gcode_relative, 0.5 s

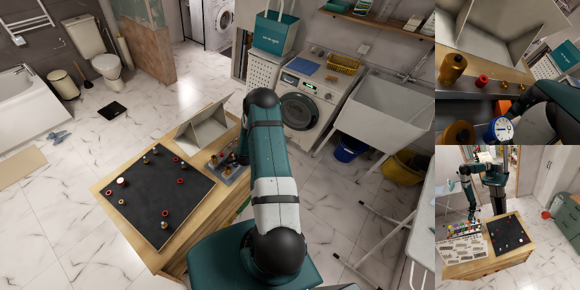R 549 -133 90, 0 0 -100, 96 -29 0, 21, tips 15 21 124, 15 70 125, 7 45 63. Base. Head -18 52. Camera 12 149 1001, 59 -19 -79, -31 -95 0

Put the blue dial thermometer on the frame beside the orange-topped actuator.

G91 G1 X0.1 Y0.1 Z-6.7 A0.0 B0.0 C0.0 S5.9
M100 (thumb) -0.6 -11.0 2.7
M100 (index) -3.0 11.2 2.8
M100 (middle) 0.0 -0.1 1.0
